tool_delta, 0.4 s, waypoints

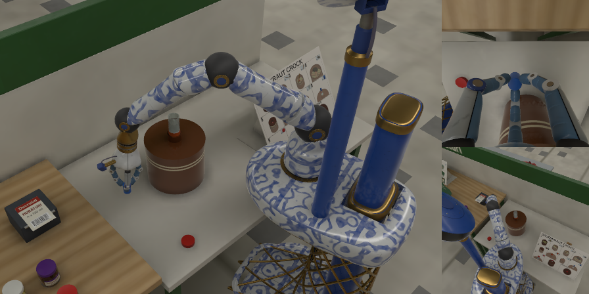R -276 1218 1100, -11 99 -9, -23 6 97, 21, tips 0 -18 147, 15 9 147, -17 10 146. Base. Camera 1381, 2 69 72, 100 -2 0

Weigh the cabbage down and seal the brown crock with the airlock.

R425571374500499500485t500504499i494497497m505497497 B500500500
